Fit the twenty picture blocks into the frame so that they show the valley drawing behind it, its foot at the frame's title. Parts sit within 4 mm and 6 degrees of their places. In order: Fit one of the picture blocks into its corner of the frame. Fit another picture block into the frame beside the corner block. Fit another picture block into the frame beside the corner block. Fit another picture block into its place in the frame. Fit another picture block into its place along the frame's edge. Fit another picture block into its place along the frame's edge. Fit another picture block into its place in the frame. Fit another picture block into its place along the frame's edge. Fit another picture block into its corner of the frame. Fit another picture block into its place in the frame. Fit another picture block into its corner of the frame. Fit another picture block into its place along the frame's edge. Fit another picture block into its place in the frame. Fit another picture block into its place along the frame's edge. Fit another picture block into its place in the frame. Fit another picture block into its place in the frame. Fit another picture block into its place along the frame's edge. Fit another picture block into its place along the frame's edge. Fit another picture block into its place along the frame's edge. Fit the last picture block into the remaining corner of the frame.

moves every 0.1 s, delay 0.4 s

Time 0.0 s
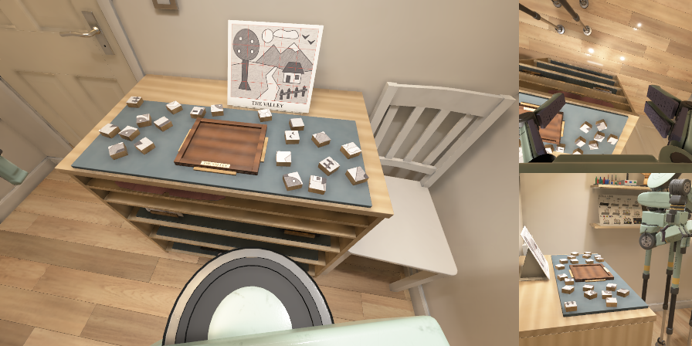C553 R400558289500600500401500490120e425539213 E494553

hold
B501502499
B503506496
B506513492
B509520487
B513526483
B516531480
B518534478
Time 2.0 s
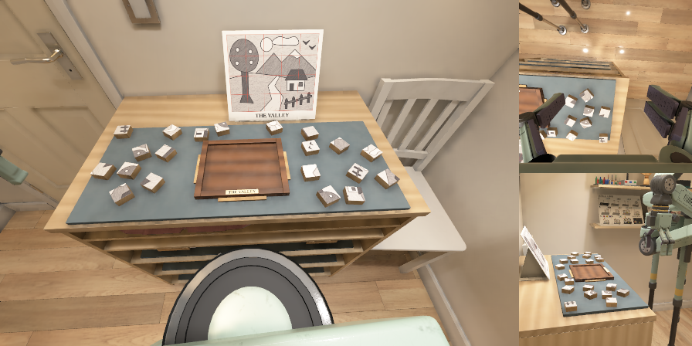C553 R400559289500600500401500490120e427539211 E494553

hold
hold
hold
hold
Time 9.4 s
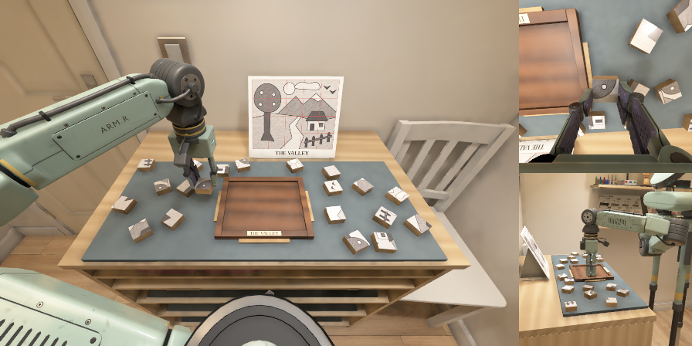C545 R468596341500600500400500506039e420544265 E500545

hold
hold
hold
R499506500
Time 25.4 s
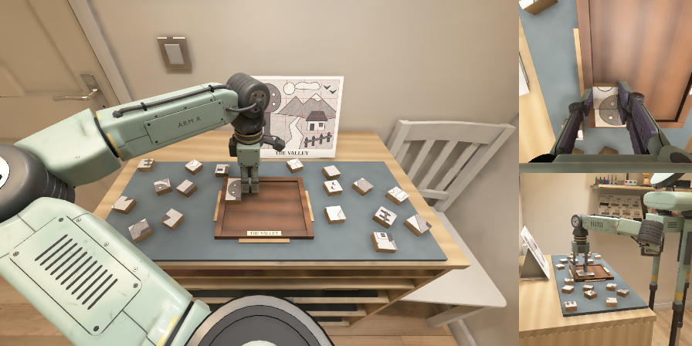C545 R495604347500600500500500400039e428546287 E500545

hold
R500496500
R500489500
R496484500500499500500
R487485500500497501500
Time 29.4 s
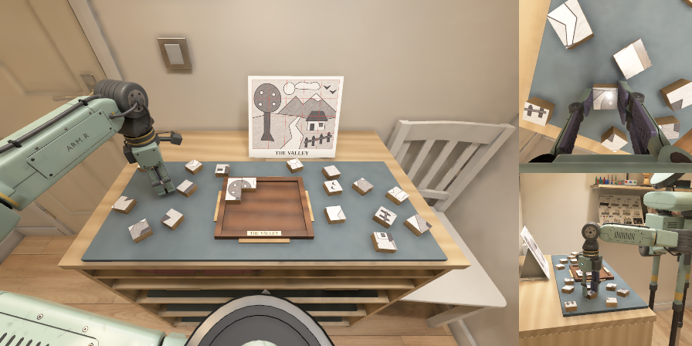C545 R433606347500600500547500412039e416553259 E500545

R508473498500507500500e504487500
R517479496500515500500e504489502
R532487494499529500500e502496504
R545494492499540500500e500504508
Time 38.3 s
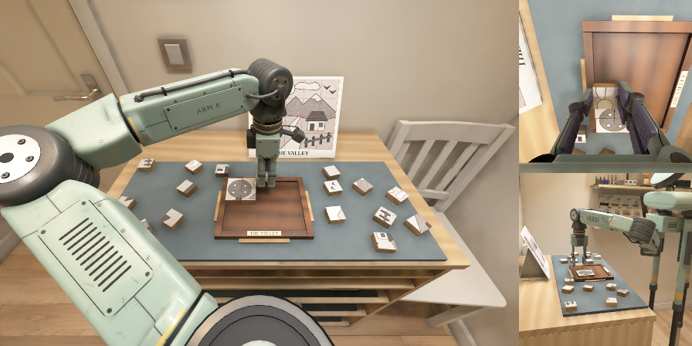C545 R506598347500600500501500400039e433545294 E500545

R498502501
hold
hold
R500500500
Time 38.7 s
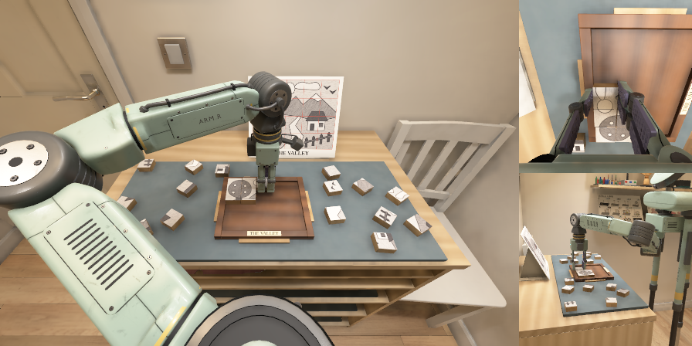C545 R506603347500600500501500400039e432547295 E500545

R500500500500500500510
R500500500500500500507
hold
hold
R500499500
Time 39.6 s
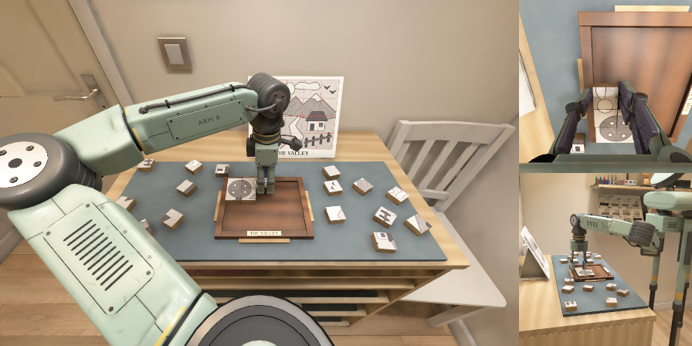C545 R505604347500600500501500400046e432548295 E500545

R533493497500526500500e518498522
R546497496500537500500e526502532
R555499495500545500500e534506539
R558500494500547500500e538509540
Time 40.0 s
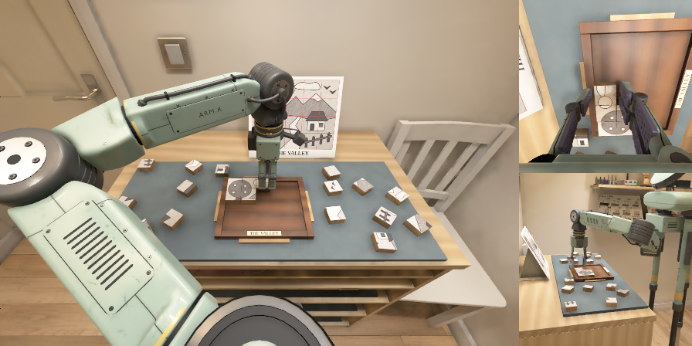C545 R508599347500600500494500400046e433546295 E500545

R558500494500548500500e542509538
R558500494500548500500e545509535
R558500494500548500500e548509532
R558501494500547499500e550510529
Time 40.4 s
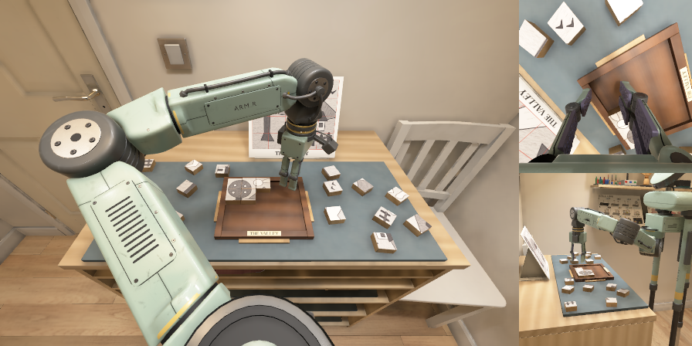C545 R527597345500600500443500418046e443547307 E500545

R558501494500547499500e551510525
R558502494500548499500e554509521
R558503494501548499500e555509517
R558503494501549499500e556508513
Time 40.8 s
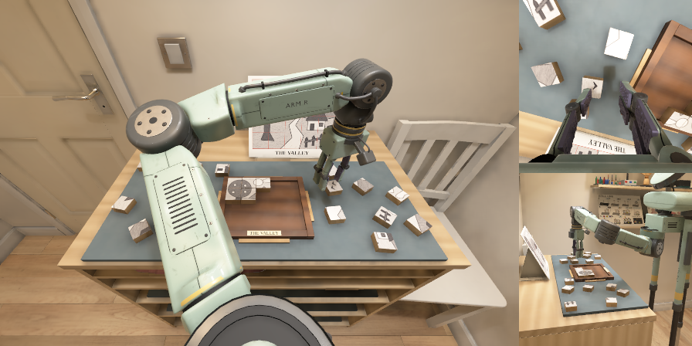C545 R551597342499600500404499472046e462550322 E500545

R555503495500546500500
R551503495500542500500
R540502496500533499500
R526502498501521499500
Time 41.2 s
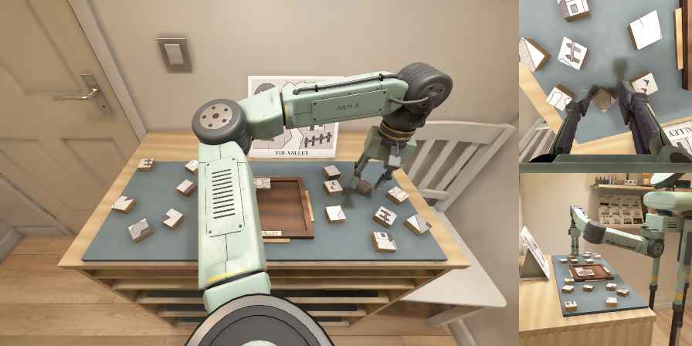C545 R576598340500600500409500541046e484554332 E500545

R511500499501510499500
hold
hold
hold
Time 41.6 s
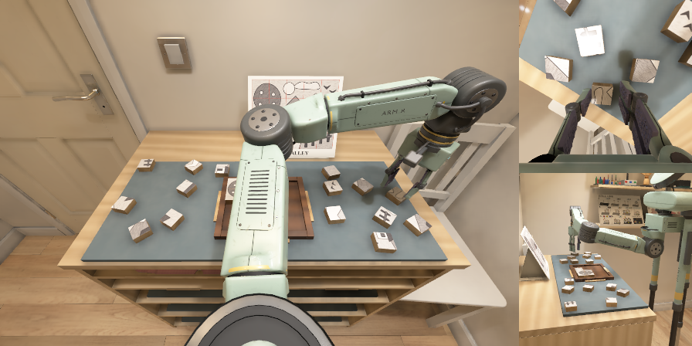C545 R594599338499600499443500582046e506558334 E500545

hold
R500507501
R500514501e497504501
R500517500
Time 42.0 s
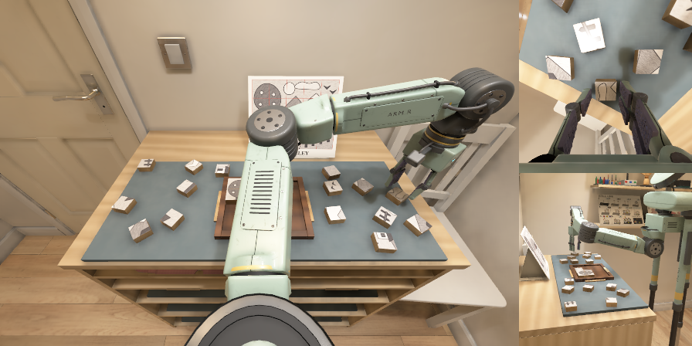C545 R596599338500600500447500585046e508558334 E500545

R500515500500500500485
R500510500
hold
hold
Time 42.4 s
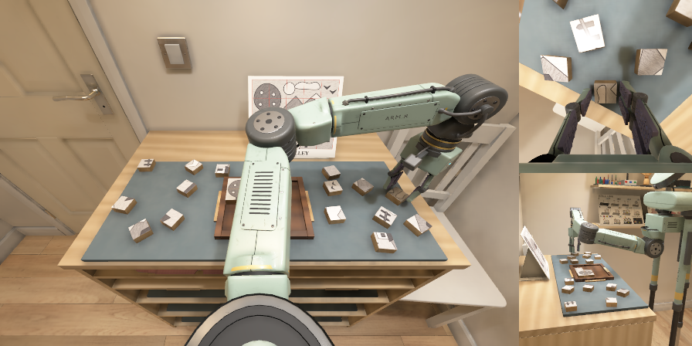C545 R596603338500600500447500585046e508559334 E500545

hold
hold
R500498500
R500487500
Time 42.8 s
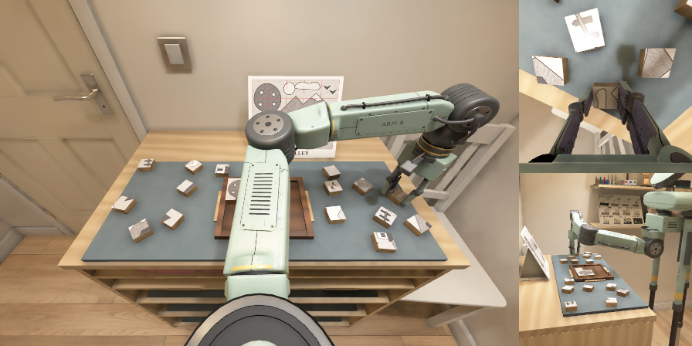C545 R596606338500600500447500585040e508561335 E500545

R499476500500499500500
R493473501500493500500
R485478502500486500500e486485497
R471487504500474500500e472488498
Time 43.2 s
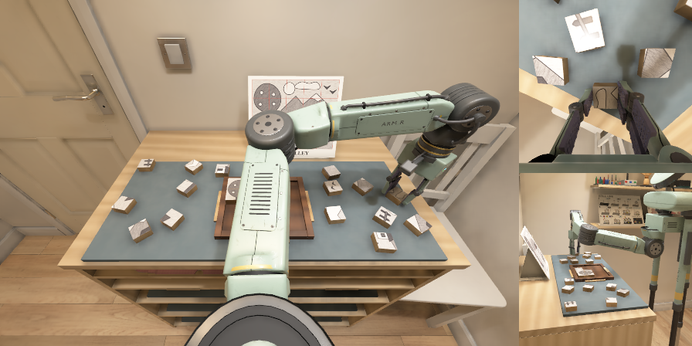C545 R596605338500600500447500585039e508561335 E500545

R459493504500462500500e459490497
R451498505499455500490e451493495
R449500505499454500500e449491491
R449500506499452500500
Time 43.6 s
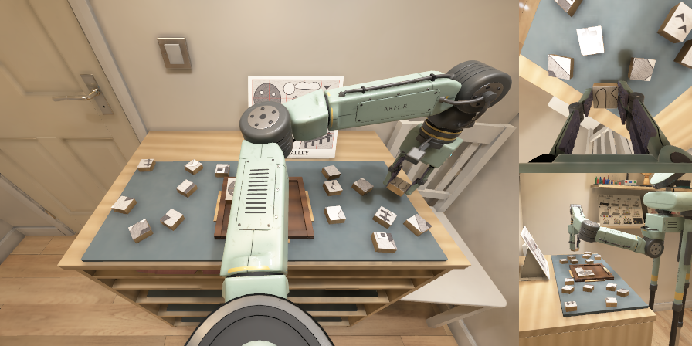C545 R593596338500600500439500579039e505556334 E500545

R449500506500452500500
R449500506499453501500e453491482
R449500506499452501500e454489478
R449501505499453501500e456489475
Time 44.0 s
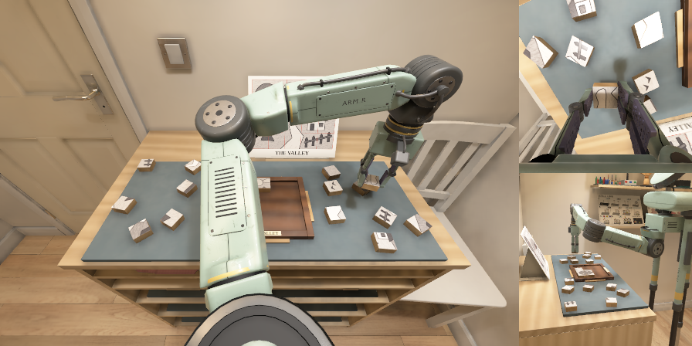C545 R572595340501600500403500523039e486552331 E500545

R449502505500452500500e457490472
R449503506500452500500e459491470
R449503506500452500500e462491468
R450503506500454501500e466490467
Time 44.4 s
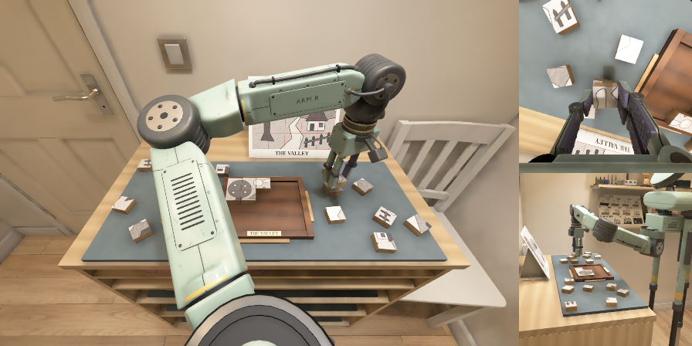C545 R551595343500600500410500456039e466549324 E500545

R454502505500457501500e472491469
R465502503500467500500e480493475
R478501502500480500500
R490501502500490500500
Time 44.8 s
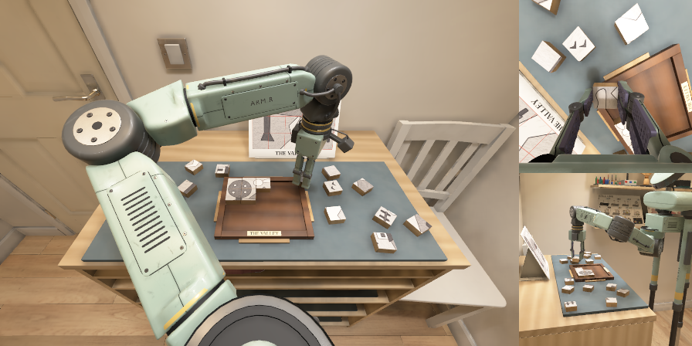C545 R532596345500600500451501413039e448545311 E500545

R497500501
hold
hold
R500506500
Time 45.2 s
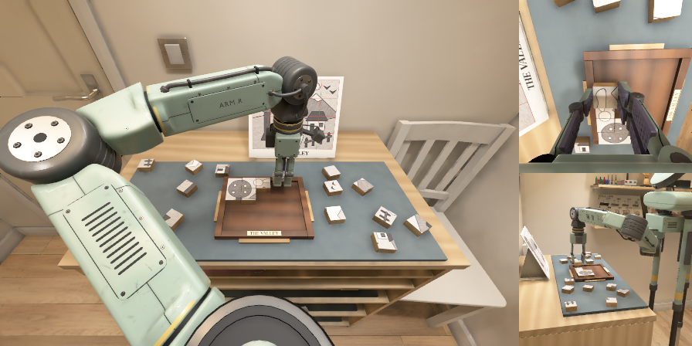C545 R517597346500600500497500400039e439542300 E500545

R500512500
R500516500
R500515500
R499511501
R498506502
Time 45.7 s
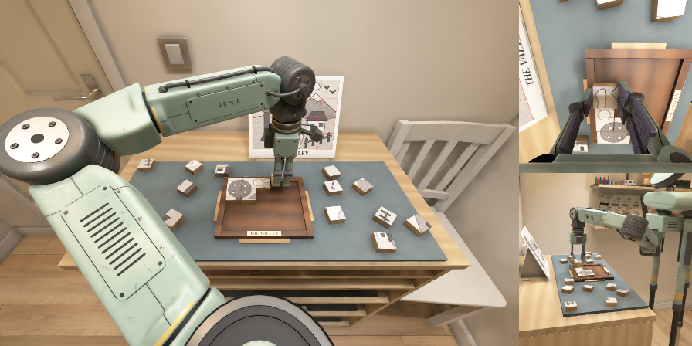C545 R516597346500600500500500400039e438543300 E500545

hold
hold
hold
R500500500500500500510
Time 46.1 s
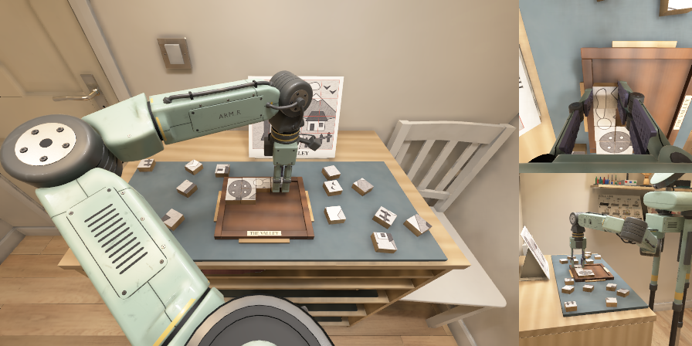C545 R516603347500600500500500400039e438545301 E500545

R500500500500500500507
hold
R500500500
R500496500
R500489500
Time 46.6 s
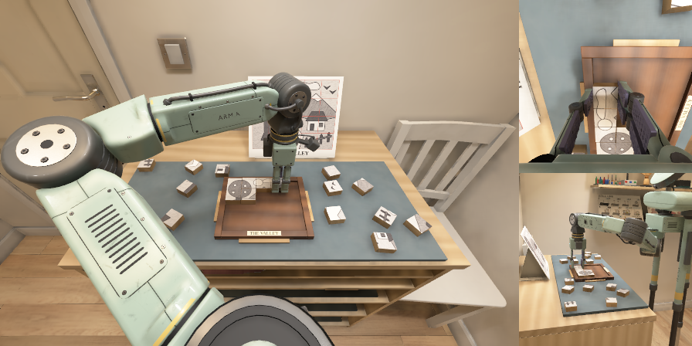C545 R515604347500600500500500400039e437546301 E500545

R505484500500502500500
R513485500500506500500
R528490499500513501500e520493517
R546495499500522501500e532495528
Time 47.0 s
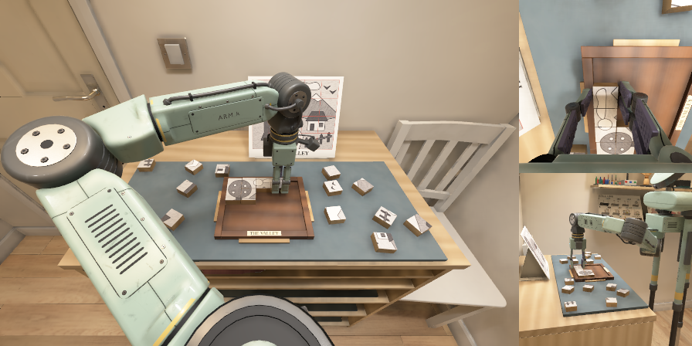C545 R515603347500600500500500400046e437546301 E500545

R558498499500527500500e541500536
R565499499500530500500e548504539
R566501499500531500500e552505536
R565502498500531499500e554506531
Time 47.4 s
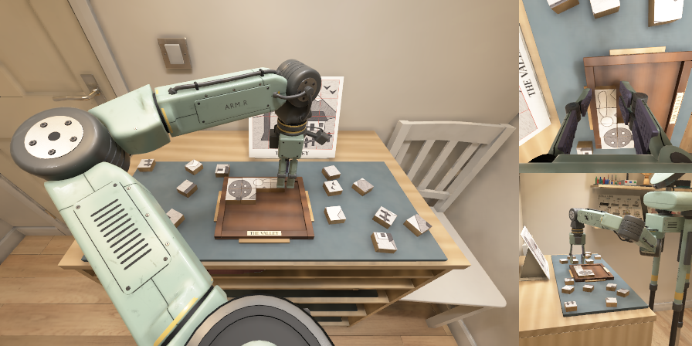C545 R521598347500600500491500400046e442543304 E500545

R564503499500530499500e554508527
R563504499500530499500e556508523
R553504499501525499500
R536503499501517499500
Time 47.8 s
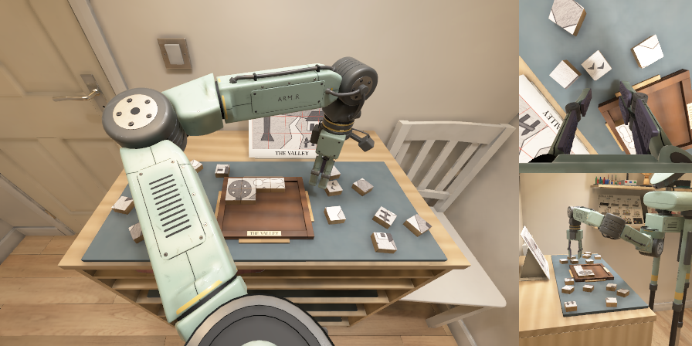C545 R543597346499600500457500410046e461544319 E500545

R520502500500510499500
hold
hold
R499500500
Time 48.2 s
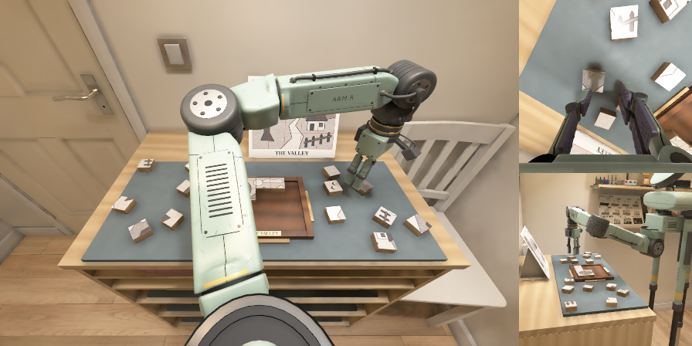C545 R570598346499600499423499437046e484547329 E500545

hold
hold
R500507500
R500513500
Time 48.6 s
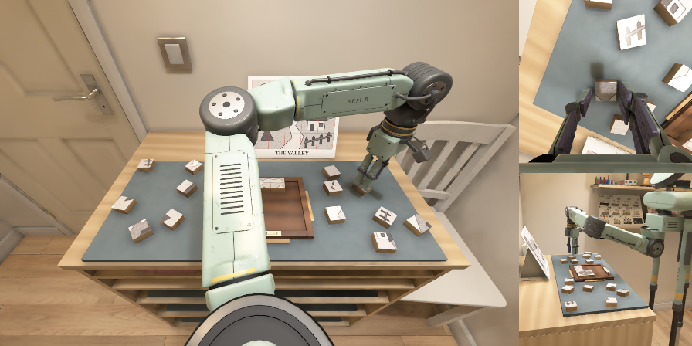C545 R577599346500600500415500447046e489548330 E500545

R499517500
R499516500500500500485
R500510500
hold
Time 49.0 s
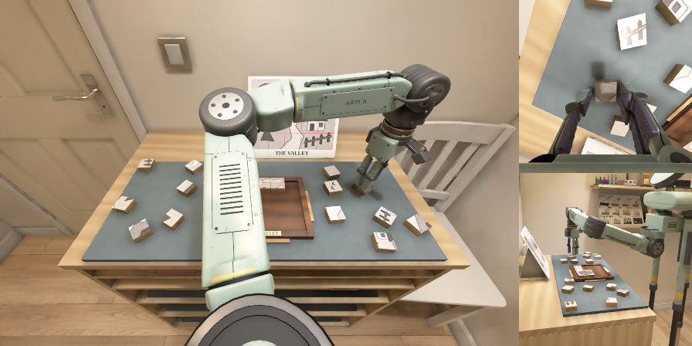C545 R577601346500600500415500447046e488549331 E500545

hold
hold
hold
hold
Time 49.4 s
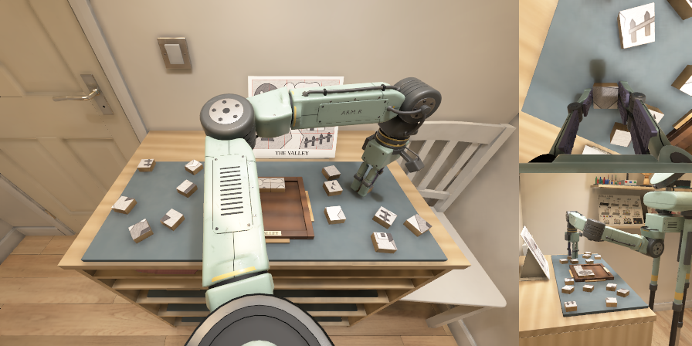C545 R577606346500600500415500447040e488552331 E500545

hold
R500498500
R500487500
R498475500e501485495
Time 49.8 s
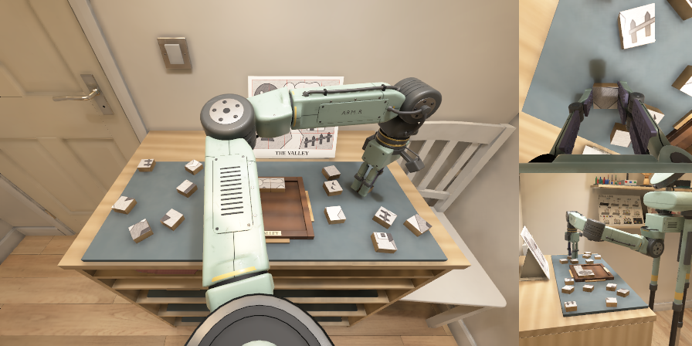C545 R577606346500600500415500447039e488552331 E500545

R492473498501502500500
R482478497501504500500
R466487495500508500500
R452494493499511501500
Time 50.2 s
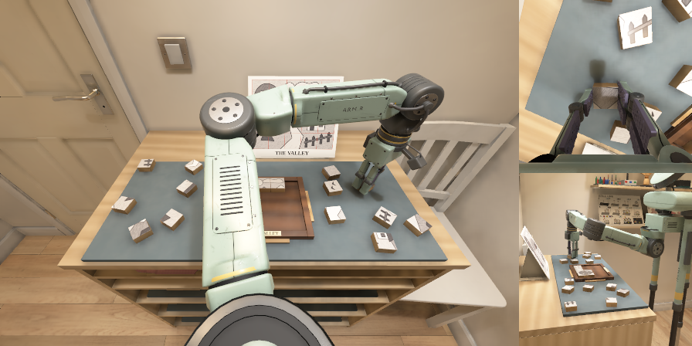C545 R577603346500600500415500447039e488551331 E500545

R445499491499513501500e449505485
R442500491499514501500e446507481
R439501491499514501500e445511477
R438501491499514500500e446515474
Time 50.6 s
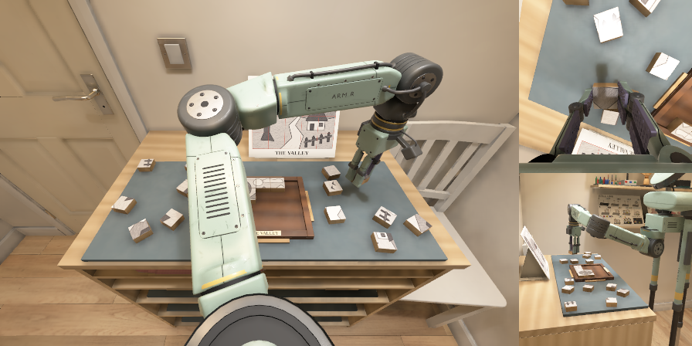C545 R567595344501600501411501454039e481546328 E500545

R440502491500514501500e450515471
R441503491500514501500e452503462
R441504491499514501500e453502457
R446503491499513501500e460500457
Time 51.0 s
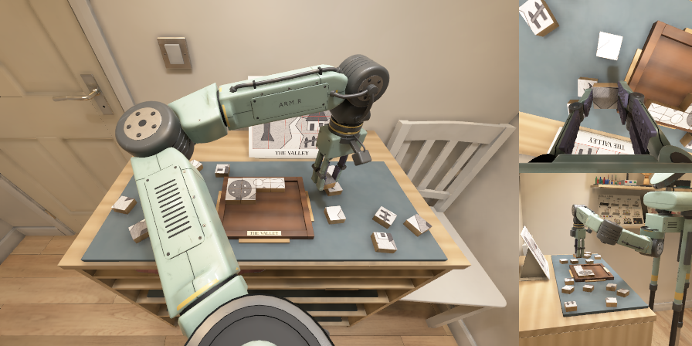C545 R542595340500600501404501472039e459550321 E500545

R459503493500510501500e470497463
R473502496500506501500e483495475
R488501498e493498489
R496501500499501500500
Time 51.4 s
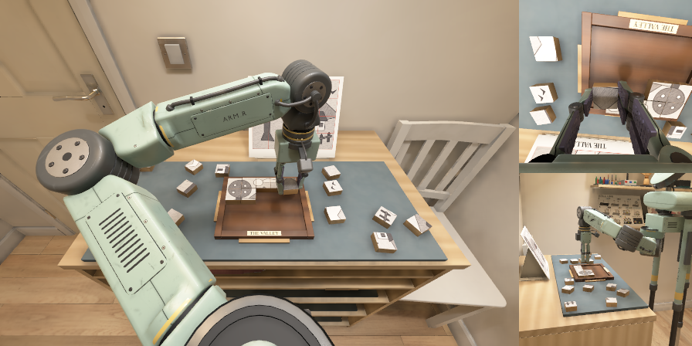C545 R518596337501600500400501492039e438553305 E500545

hold
R501500500500500500500
R500501500
R500506500
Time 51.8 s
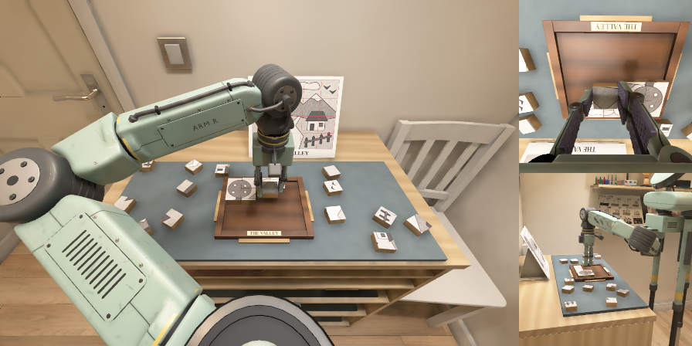C545 R508597335500600500400500499039e429553294 E500545

R500512500
R500516500
R500515501
R500510501
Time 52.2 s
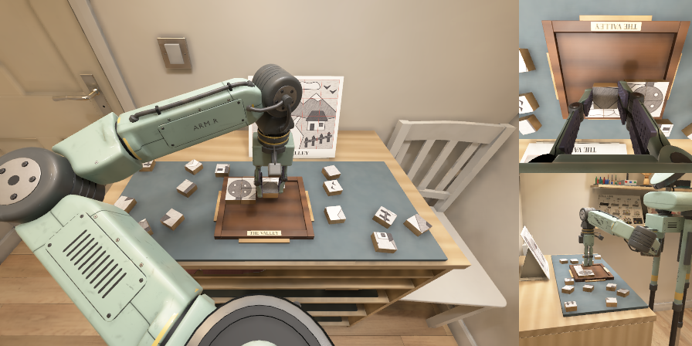C545 R508597335500600500400500500039e429553294 E500545

R500506501500500500510
R500503501500500500507
hold
hold
